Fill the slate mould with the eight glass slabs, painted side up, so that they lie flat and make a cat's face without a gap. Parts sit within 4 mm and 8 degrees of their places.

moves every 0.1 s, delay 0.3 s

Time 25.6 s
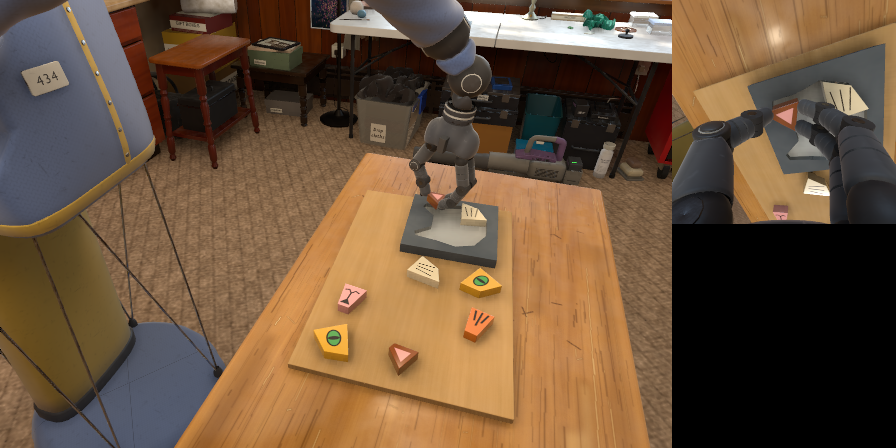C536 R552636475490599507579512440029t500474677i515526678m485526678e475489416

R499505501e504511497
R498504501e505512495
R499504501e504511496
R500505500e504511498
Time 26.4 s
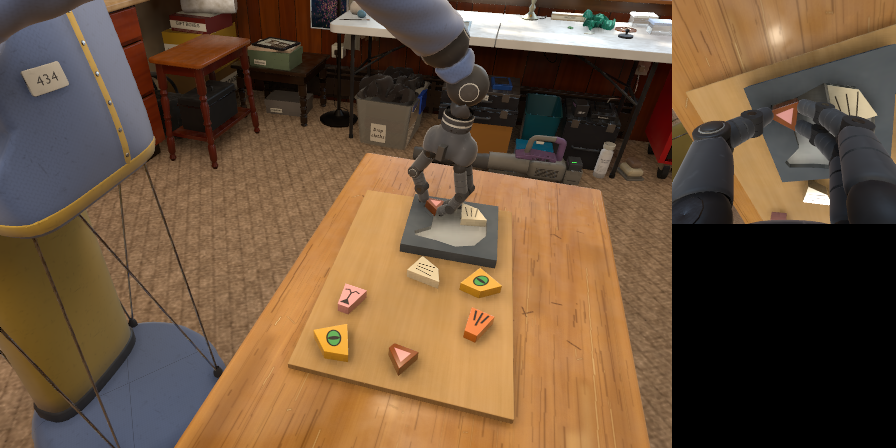C536 R552640475490599507580512441029t500474677i515526678m485526678e477493415

R499502501e504511497
Re503508500
hold
hold
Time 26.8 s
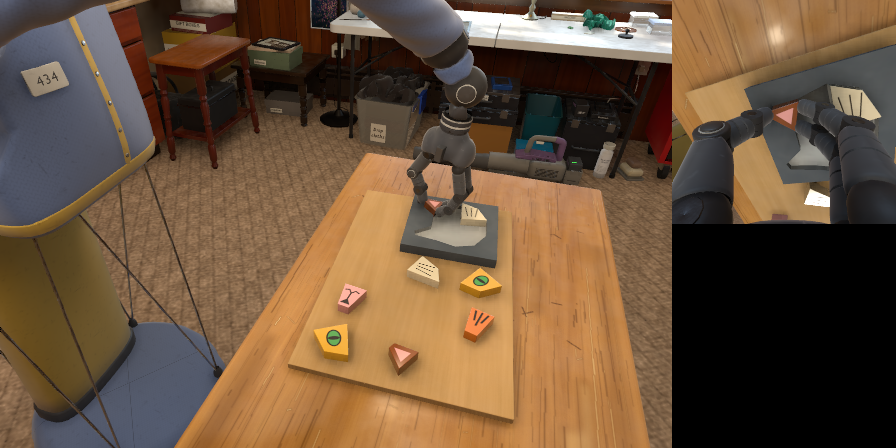C536 R551641476490599507580512441029t500474677i515526678m485526678e478496413

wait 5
Rt500506498i500495499m500496499
R499499500t500501500i500499500m500499500
Rt500499500i500501500m500501500
Rt500498500i500503500m500503500
Rt500498500i500503500
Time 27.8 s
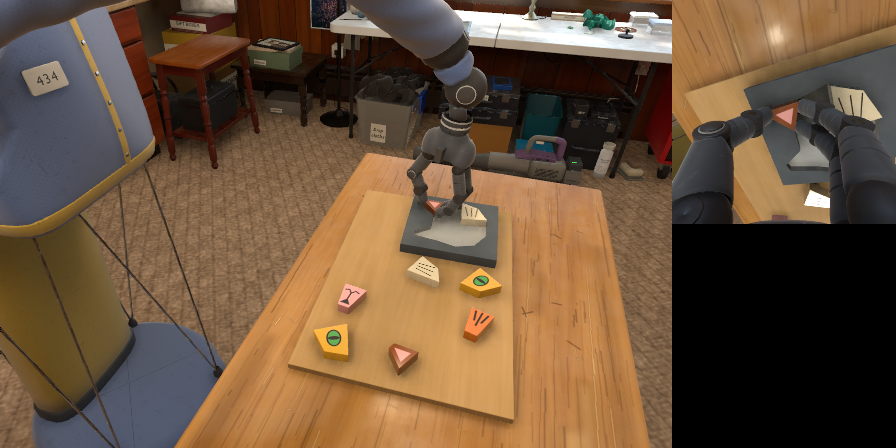C536 R551642476490599507580512441029t500474677i515526678m485526678e478497412

hold
Rt500498500i500501500
Rm500499500
R499497501i500499500m500499500
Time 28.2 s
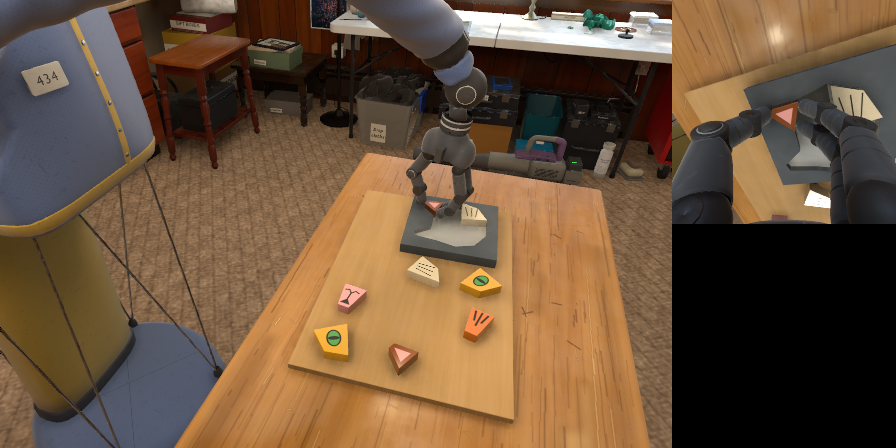C536 R551642476490599507580512441034t500472677i515529678m485529678e478497412

R499491501t500499500
R499484500500500499500
R499476500500500498500
R497473496501500495500t500495500i500505500m500505500
R493472487502501489500
R488478473502503483500
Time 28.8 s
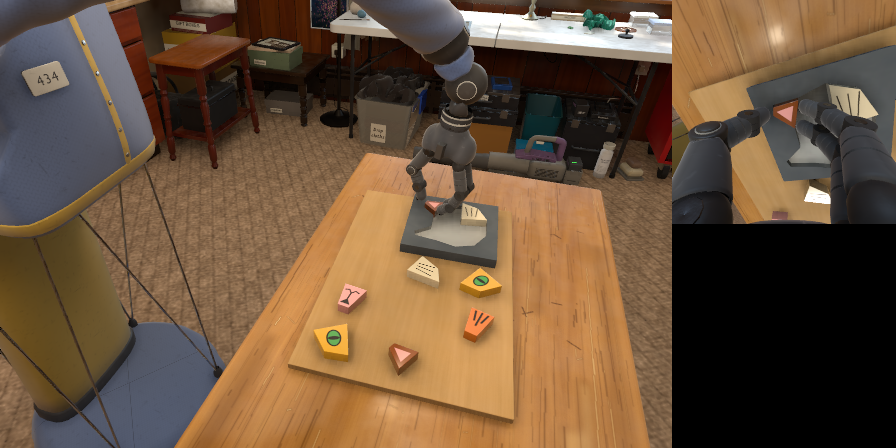C536 R551639476491599507580512441036t500470677i515528678m485528678e477494412

R482485459503505479500
R477493449503506477500m500501500
R474497441502507476500
R473499437501507478500
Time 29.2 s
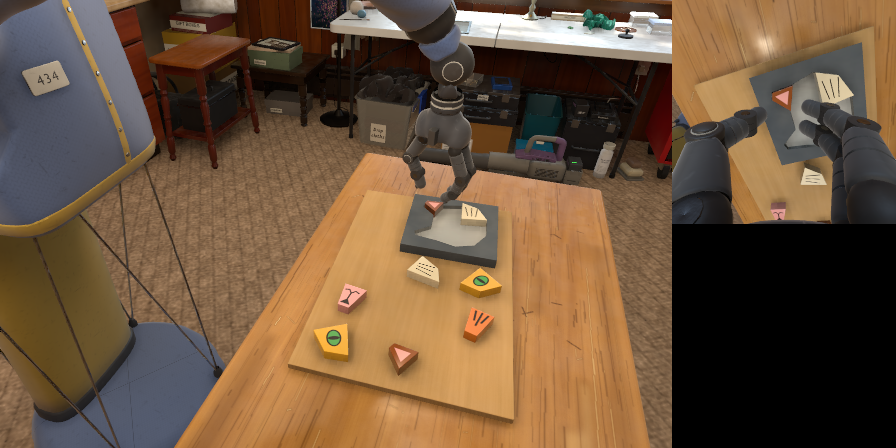C536 R549628470506599508580501440045t500465677i515533678m485533678e472482399

R474500434500507483500e476490446
R475500434499507489500e477493453
R476500435498507495500e477494456
R477499435498507500500e476495458
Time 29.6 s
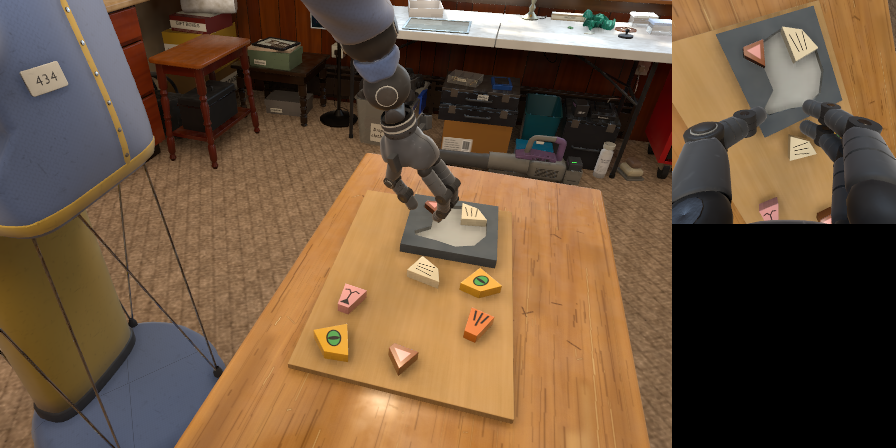C536 R540627446539592509570477432046t500465677i515533678m485533678e461472371

R477499434497507502500
R476499435497507502500
R476501436497507501500e473499461
R478504438497507501500e474505459
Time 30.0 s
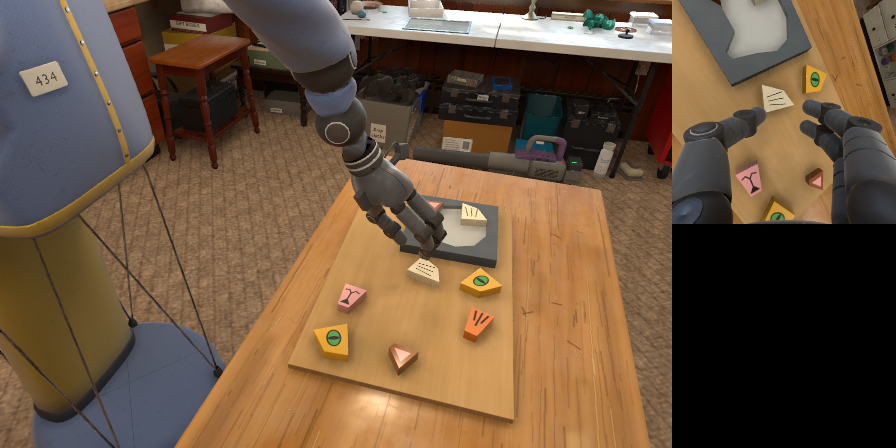C536 R531627421549587504561469427046t500465677i515533678m485533678e451469352

R481507446498506501500e475523449
R484509457498505501500e476539441
R490509473e485537457
R495505487499502500500e493524477
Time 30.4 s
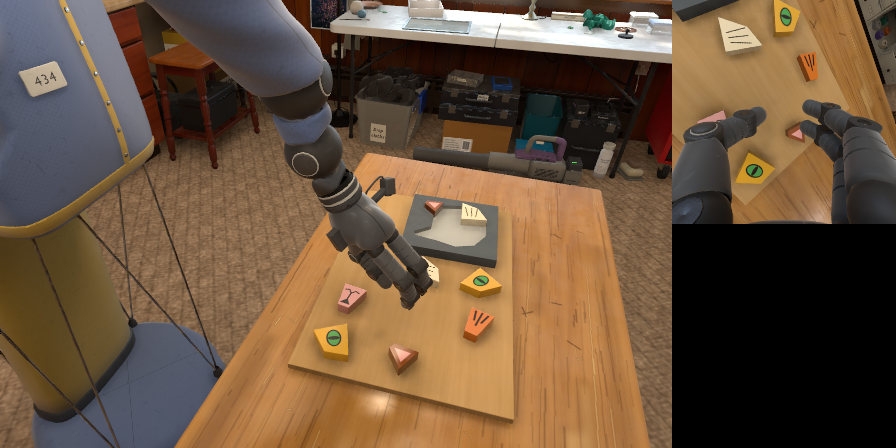C536 R520628390547588496553468421046t500465677i515533678m485533678e438468334

R498501498e499511492
R499499502499501500500e501506497
hold
hold
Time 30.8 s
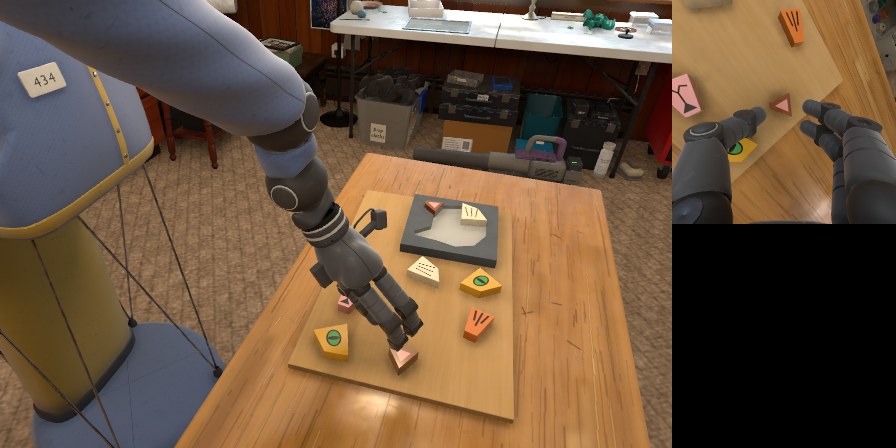C536 R516631376546588493549467419046t500465677i515533678m485533678e431480316

R503500500501500505500e501511494
R507502500502500511500e503521490
R511505499503501518500e510530491
R514508499504501523500e520527503
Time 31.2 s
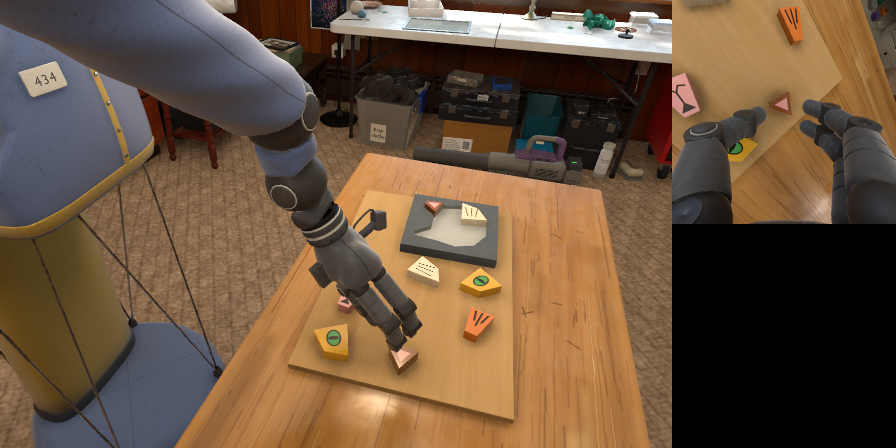C536 R516632376546588492549467419046t500465677i515533678m485533678e431481316

R515511499505501524500
R514513500504501522500
R509516500502501516500
R505517501501501508500
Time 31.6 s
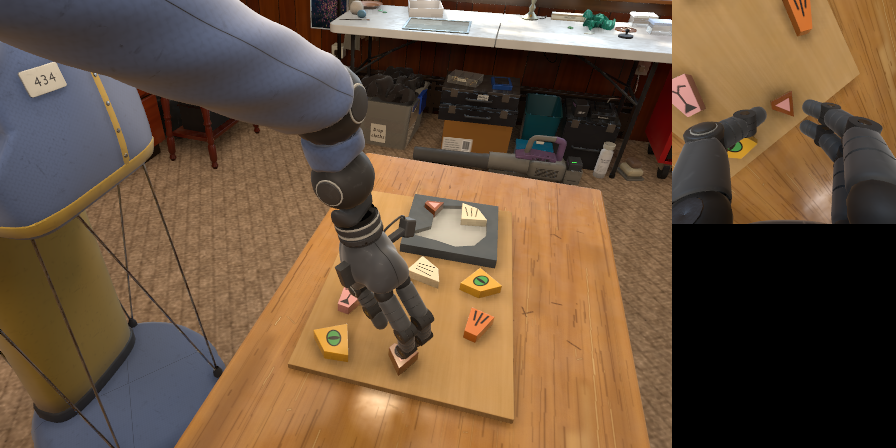C536 R519634375524597496554483418046t500465677i515533678m485533678e435490314

R501515500500500503500
R499510500
R499505501
hold
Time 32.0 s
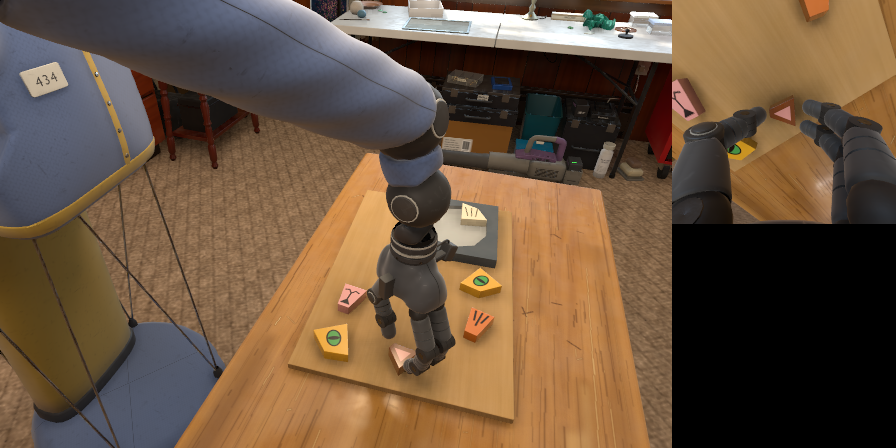C536 R523641375501600500555499417046t500465677i515533678m485533678e446496322

hold
hold
R500498501
hold
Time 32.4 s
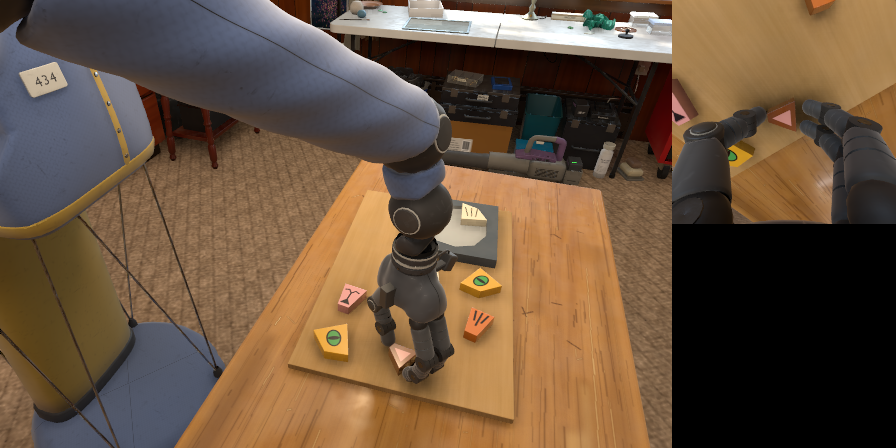C536 R523645375500600500555500417046t500465677i515533678m485533678e447498322

R500498502
R500498502
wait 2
Rt500509500i500491500m500491500
Rt500503499i500498499m500498499
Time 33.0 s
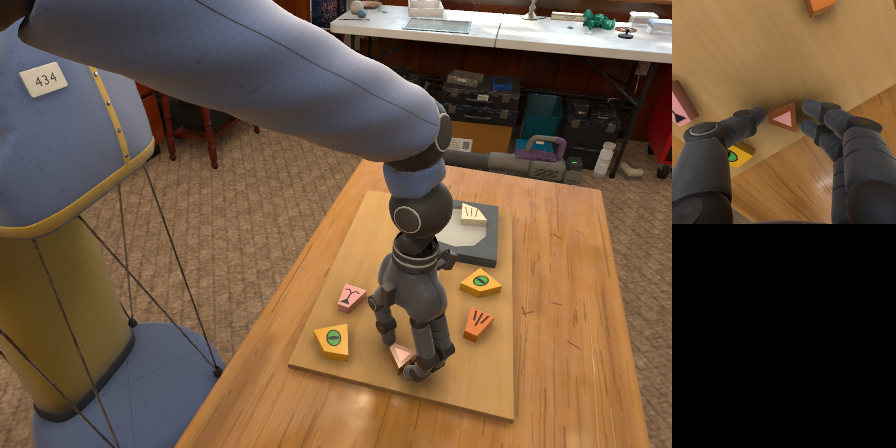C536 R523645375500600500555500417046t500465677i515533678m485533678e447498323

Rt500506498i500496499m500496499
Rt500508497i500494498m500494498
Rt500510497i500493498m500492498
hold
R499496501
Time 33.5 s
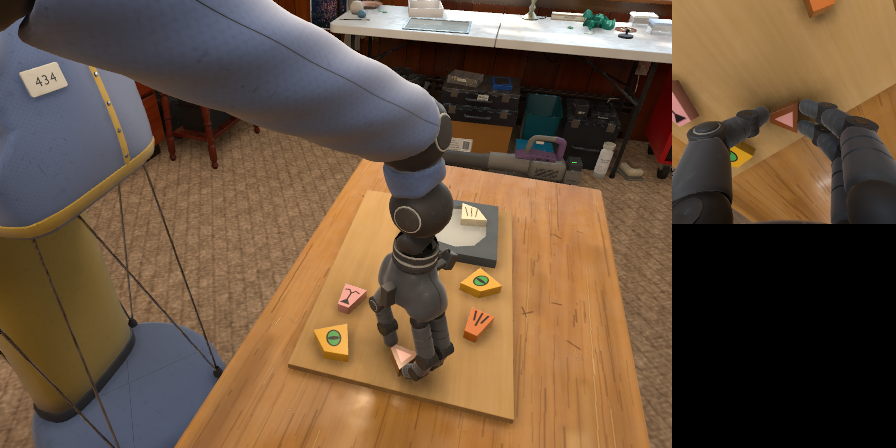C536 R523645375500600500555500417038t500469676i515529678m485530678e447498323

R499492501i500495499
R500487501
R500483502500501500500
R500481504500505500500
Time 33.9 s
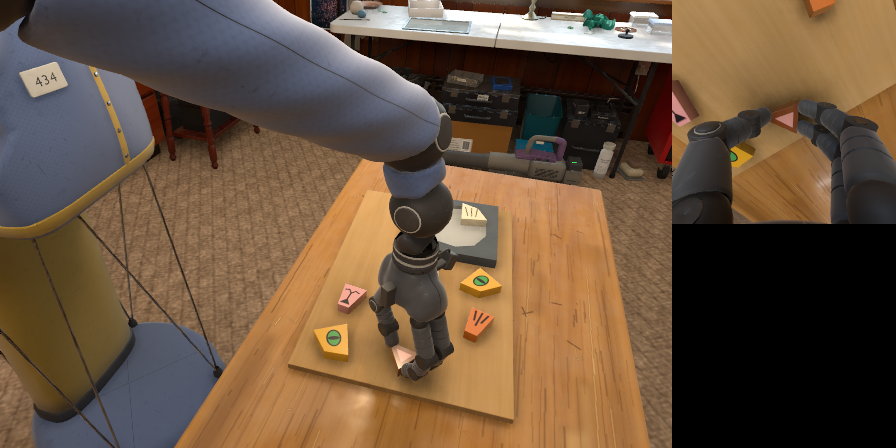C536 R523645375500600500555500417034t500472676i515527677m485529677e447498323

R500481507500511500500
R502485512500522500500
R505490519500534500500e508508505
R506496524500543500500e512513507
